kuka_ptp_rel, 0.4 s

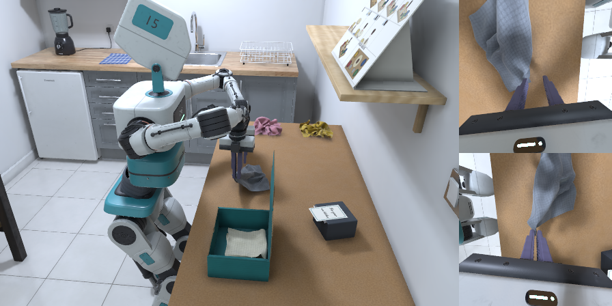R joints 115 20 -109 112 108 -72 1, 368 -45 912, 0 0 -100, 99 -11 0, 7. L joints 93 51 -100 125 88 -83 -14, 362 191 850, -1 0 -100, -100 -3 1, 40. Torso joints 312. Base. Camera 458 -1298 1673, -8 88 -47, 100 10 0

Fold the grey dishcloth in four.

R: PTP_REL {A1 1.12, A2 -0.48, A3 -0.29, A4 -0.51, A5 1.27, A6 0.18, A7 -0.52}
R: GRIP(4.2)
L: PTP_REL {A1 -0.58, A2 -0.82, A3 -0.30, A4 0.11, A5 -0.73, A6 0.44, A7 1.01}
